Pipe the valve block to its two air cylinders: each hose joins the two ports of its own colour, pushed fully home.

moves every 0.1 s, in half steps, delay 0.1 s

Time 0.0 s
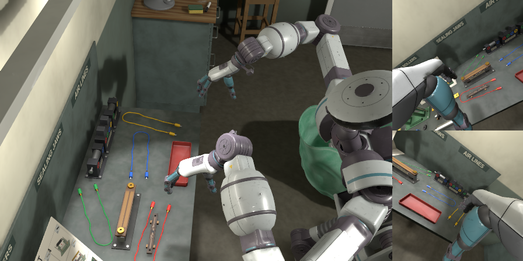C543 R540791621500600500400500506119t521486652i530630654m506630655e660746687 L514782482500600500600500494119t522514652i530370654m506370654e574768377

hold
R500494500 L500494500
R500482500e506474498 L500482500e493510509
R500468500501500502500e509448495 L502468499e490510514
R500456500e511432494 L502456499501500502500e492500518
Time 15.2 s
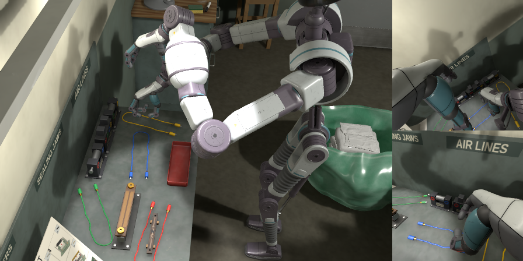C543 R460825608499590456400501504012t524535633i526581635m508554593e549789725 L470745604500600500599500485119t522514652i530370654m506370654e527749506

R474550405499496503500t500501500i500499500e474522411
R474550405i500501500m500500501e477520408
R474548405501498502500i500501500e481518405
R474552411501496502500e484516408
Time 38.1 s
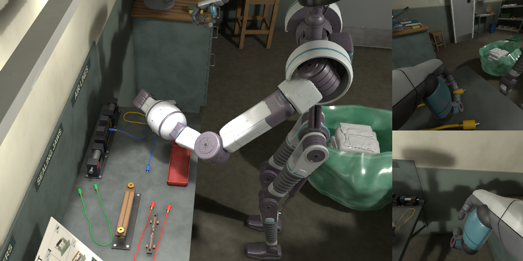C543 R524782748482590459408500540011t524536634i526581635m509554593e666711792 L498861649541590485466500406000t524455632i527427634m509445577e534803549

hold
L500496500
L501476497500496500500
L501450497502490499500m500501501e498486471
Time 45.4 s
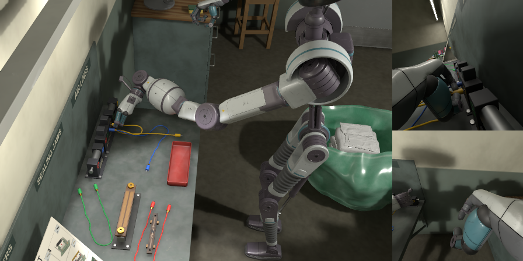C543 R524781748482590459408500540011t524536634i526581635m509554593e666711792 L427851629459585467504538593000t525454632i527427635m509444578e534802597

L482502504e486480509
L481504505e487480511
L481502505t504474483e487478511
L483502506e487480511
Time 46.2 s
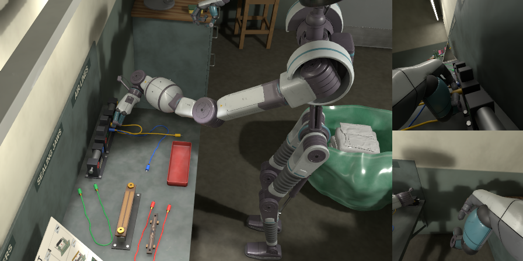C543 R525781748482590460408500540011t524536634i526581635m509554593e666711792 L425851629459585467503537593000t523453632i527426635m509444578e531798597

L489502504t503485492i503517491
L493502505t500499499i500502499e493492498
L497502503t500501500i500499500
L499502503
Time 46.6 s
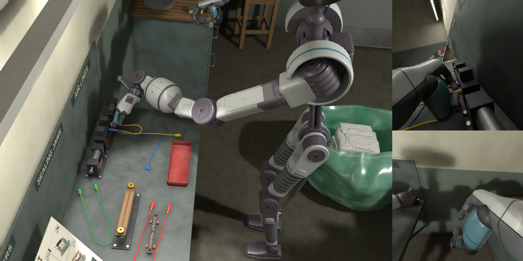C543 R524781748482590460408500540011t524536634i526581635m509554593e666711792 L425851629459585467503537593000t522454632i526425636m509444578e531798596

Lt501502500
Li500501500
Lt500505500i499497500
Lt500508501i499493500m500501506
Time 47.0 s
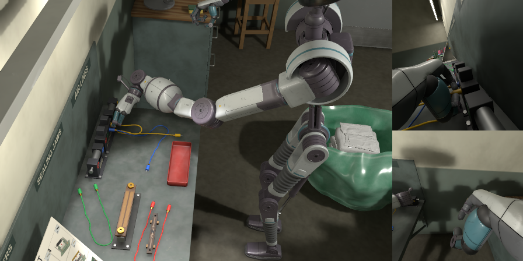C543 R524782748482590459408500540011t524536634i526581635m509554593e666711792 L425851629459585467504537593001t523455632i526424636m509444578e531798596

Lt501508501i499493499m500502509
Lt501505501i500496499m500501510
L503496501i500501500m500500507
L516486503t500503500i500501500m500500505
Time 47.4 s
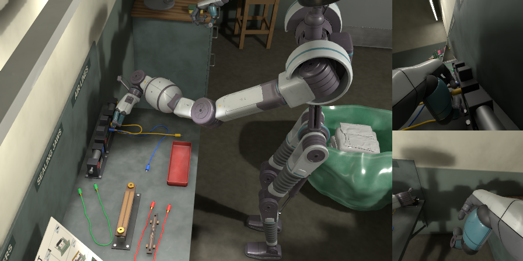C543 R524782748483590459408500540011t524536634i526581635m509554593e666711792 L425851629459585467504537593011t524463633i526417635m509446588e531798596

L528476507m500500503
L536470510500504500500t500502500m500500502
L539470509500512500500e519534457
L542474504502528499500e526546425
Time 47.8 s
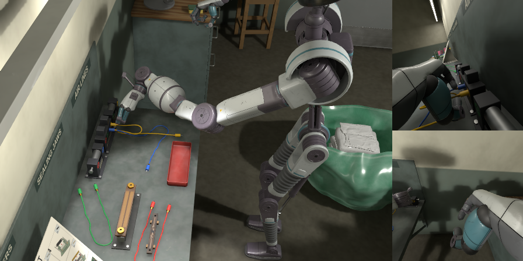C543 R524782748482590459408500540011t524536634i526581635m509554593e666711792 L432845632458585469508537593013t524466633i526418635m509446592e533803588

L540478498504542499500
L538480493506550500500
L535482492506554500500
L534486494506558498500e523510370
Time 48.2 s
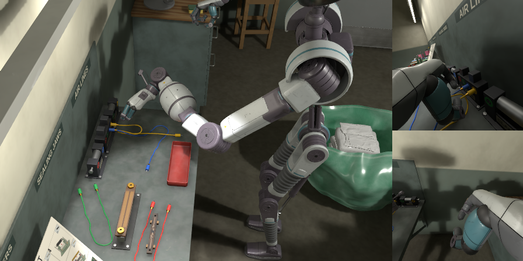C543 R524782748482590459408500540011t524536634i526581635m509554593e666711792 L441840631451586488539534586014t524466633i526418635m509446593e539811564

L535486496506558498500e522498373
L534484494505558496500e525490376
L532484495505558496500e527482380
L532484495507558495500e526474384
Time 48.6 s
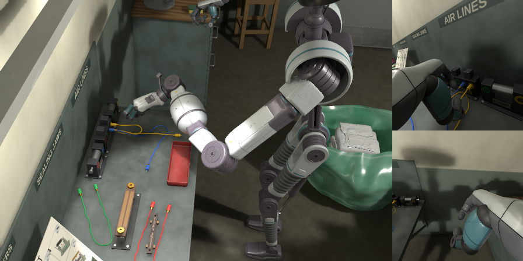C543 R524782748482590459408500540011t524536634i526581635m509554593e666711792 L448837632453587511572531563014t524466633i526418635m509446593e543809538

L530486494507558495500e525466387
L530488494506558494500e523458392
L528490496504558494500e519450400
L528490496504558494500e518444408
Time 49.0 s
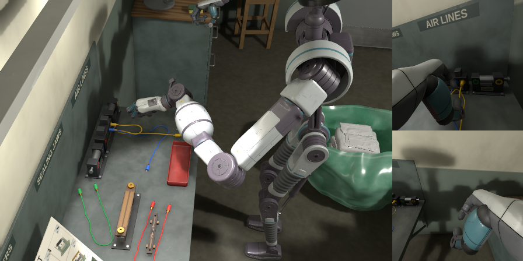C543 R524782748482590459408500540011t524536634i526581635m509554593e666711792 L455835631463588529591526533014t524466633i526418635m509446593e547803521

L528492496504558494500e514438416
L526494497504558492500e507434425
L527498499504560492500e498428437
L525498499504560492500e489422446
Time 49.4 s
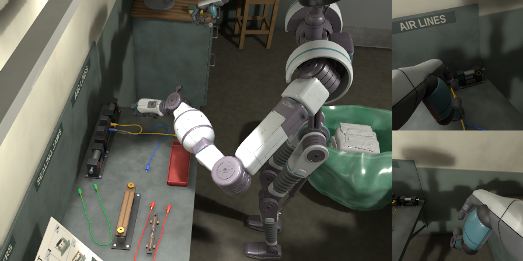C543 R524782748482590459408500540011t524536634i526581635m509554593e666711792 L463834632485589542597522488014t524466633i526418635m509446593e549787501

L525498499502558493500e479414459
L523500500501552491500
L519500500502546493500
L517502500500544494500
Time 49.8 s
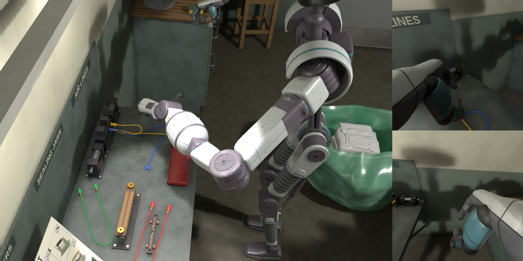C543 R524782748482590460408500540011t524536634i526581635m509554593e666711792 L470835632506590544586518452014t524466633i526418635m509446593e543771495

L517502500500540494500
L513502500501538496500
L513506502499538496500
L518506502496542495500e493526522
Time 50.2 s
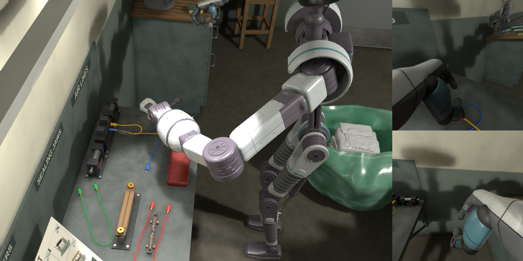C543 R524782748483590459408500540011t524536634i526581635m509554593e666711792 L474836631519590540572515432014t524466633i526418635m509446593e538761496

L520508503496546495500
L525512504498552494500
L528512507498554494500
L529514509496556495500
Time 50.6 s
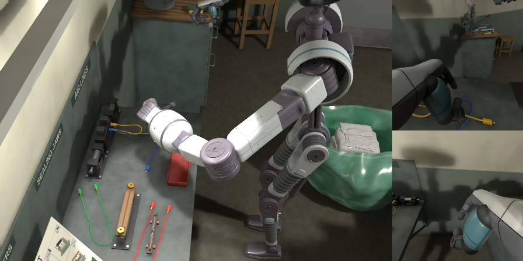C543 R524782748482590460408500540011t524536634i526581635m509554593e666711792 L481838632535590526539511409014t524466633i526418635m509446593e535769504

L529518509494556496500
L528518507493558498500e459508564
L530520506493558498500e458502566
L528524507491556499500e460502572
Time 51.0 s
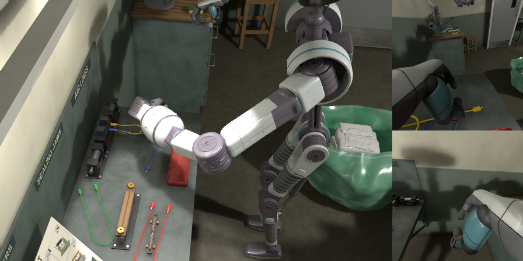C543 R524782748483590460408500540011t524536634i526581635m509554593e666711792 L488842632543590506498508400014t524466633i526418635m509446593e528772517

L528532507491556499500e464506577
L521540505492552501500e470508575
L518552502492544501500e475512571
L511548500492532501500
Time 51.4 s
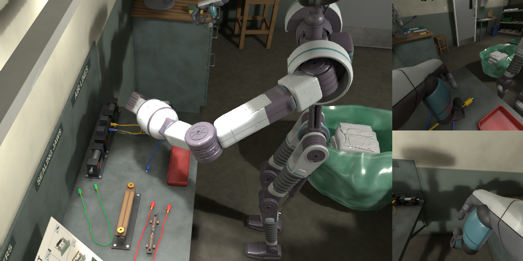C543 R524782748483590460408500540011t524536634i526581635m509554593e666711792 L493851632541590486462503408014t524466633i526418635m509446593e523775531

L504538501494524500500
L502522499496514501500
hold
hold
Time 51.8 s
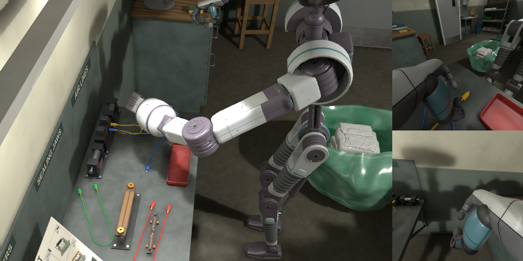C543 R524782748483590459408500540011t524536634i526581635m509554593e666711792 L494856632539590479451501413014t524466633i526418635m509446593e521776537

hold
L514514497
L526526495500498500500
L530534495
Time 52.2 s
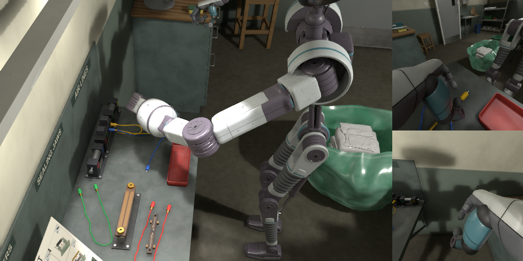C543 R524782748482590459408500540011t524536634i526581635m509554593e666711792 L496858631539590479452500413014t524466633i526418635m509446593e521777537

L522530496
L515528499
L504524501
L500518500
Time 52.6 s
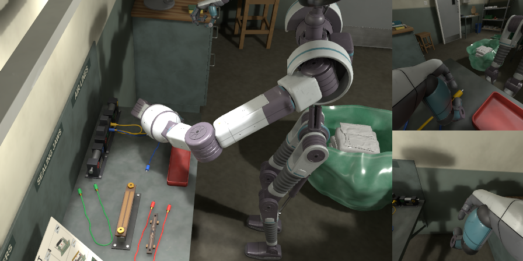C543 R524782748482590460408500540011t524536634i526581635m509554593e666711792 L500864630539590479452500412014t524466633i526418635m509446593e524780535

L500516500
Le496498501
hold
Lt499500502i500499501
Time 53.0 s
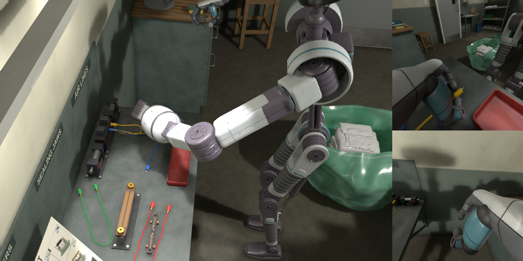C543 R524782748483590459408500540011t524536634i526581635m509554593e666711792 L500866630538590479452500412013t525466632i526418635m509446593e524781536

hold
Lt499499501i500501501
L502506499t499496501i500504501
hold
L502506499i500505500
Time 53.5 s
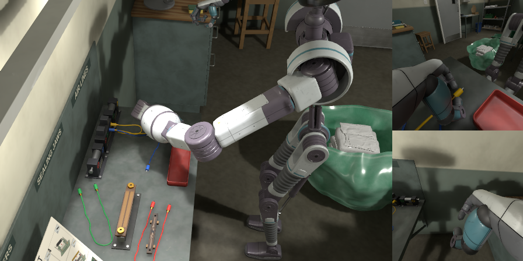C543 R524782748483590459408500540011t524536634i526581635m509554593e666711792 L500866630538590479452500412011t525464633i526420635m509446593e524781536

Lt499497500i501505500
Li501505500
L503502501i501505500
L503488501500498500500t499497499i500504498
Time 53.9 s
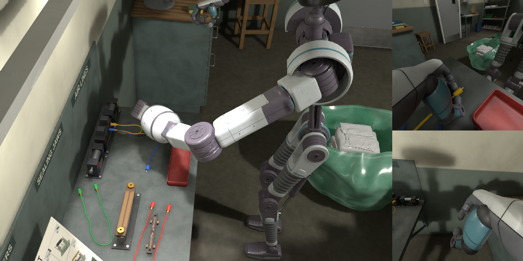C543 R524782748483590459408500540011t524536634i526581635m509554593e666711792 L500866630538590479452500412006t525462633i527425635m509446593e524781536

L502470499t501486494i503513492m500500497
L500444500498494501500t503477487i504520486m500501496
L500426500498488501500t502480490i503518490m500500496e499462467
L499414498498482501500t502483493i502515493m500500496e500456458
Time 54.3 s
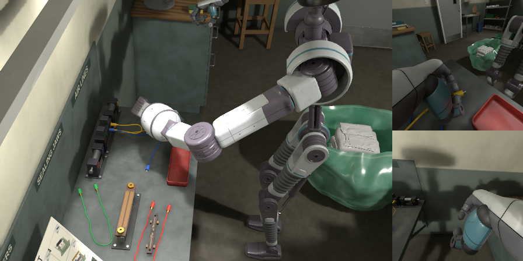C543 R524782748482590459408500540011t524536634i526581635m509554593e666711792 L500857631539590480455499411001t525459632i529430633m509446589e523776530

L496410499496476501500t502483492m500500496e501456455
L488426507494464502500t502486493i502512494m500500496e505464454
L477442513494452502500t502482490i503515491m500500496e509468454
L471462513494446502500t503480488i503517489m500500496e511474460
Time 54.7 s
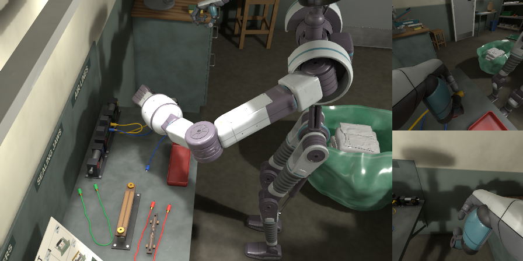C543 R524782748482590459408500540011t524536634i526581635m509554593e666711792 L498840632540590485476495403001t524459633i529430635m509446584e524767521

L465476515492444503500t503477487i502520487m500500496e511478466
L466490517494442500500t504475485i503522485m500499497e509484473
L466496519494442500500t505472483i505524482m500499498e508484476
L466498517494444500500m500498498e506480481
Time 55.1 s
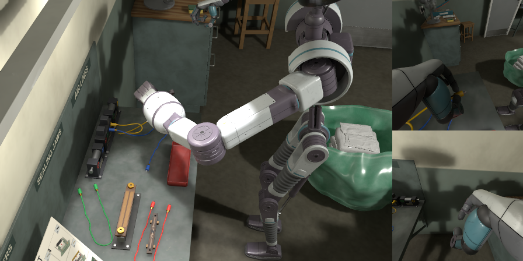C543 R524782748482590459408500540011t524536634i526581635m509554593e666711792 L492836635543590496512489401001t524459633i528430635m509446580e525764516

L466500517494444500500t505469481i506527481
L466500517494444500500
L466502517493444498500
L466502517493444498500
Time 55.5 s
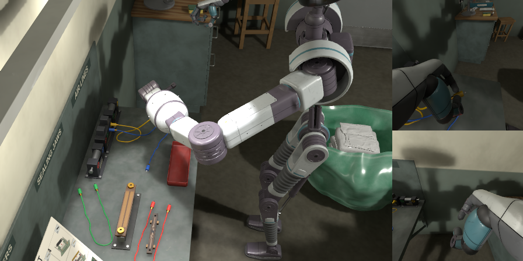C543 R524782748482590459408500540011t524536634i526581635m509554593e666711792 L485835640543590509551484416001t524459635i528431635m509444578e526759513

L466504519493444498500t506468479
L466502519495444498500e489488510
L468502518494442496500
L468506516494442496500
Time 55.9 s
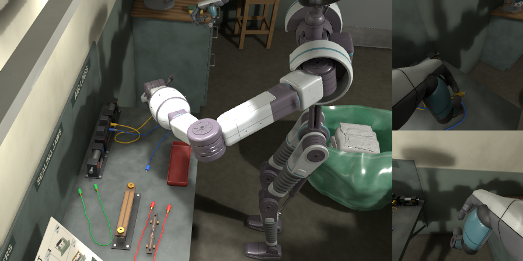C543 R524782748483590459408500540011t524536634i526581635m509554593e666711792 L477835645539589524583478448001t524459635i528431635m509444578e524756515

L466504519496444495500
L468506518496444495500
L468508518495444493500e485514535
L468508518495444493500e485514540
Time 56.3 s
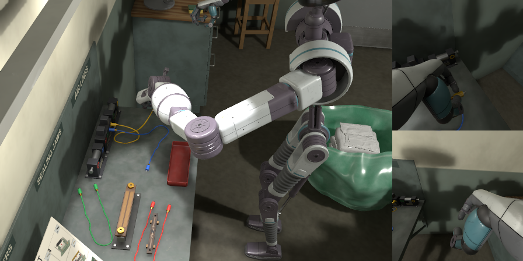C543 R524782748482590460408500540011t524536634i526581635m509554593e666711792 L469836649531588536595472487001t524459635i528431635m509444578e521759521

L469506520496444495500e484516544
L469508520498444494500e485518548
L470512517499444492500e485520552
L471510519499444492500e486520554
